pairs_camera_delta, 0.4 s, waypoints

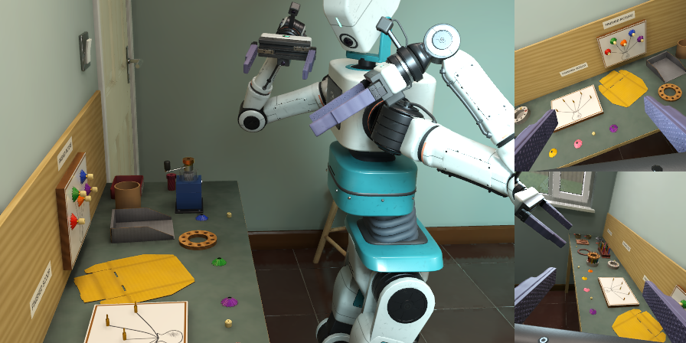R 44 -239 1398, -19 55 -81, -98 -12 14, 128. L 113 -91 1110, -83 52 19, 9 -21 97, 128. Base. Camera 657, 2 -94 -33

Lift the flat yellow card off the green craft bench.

R: position x=+1 y=+0 z=+0 | L: position x=+1 y=+0 z=-1 | base forward=-12 left=-1 turn_left=+13.2
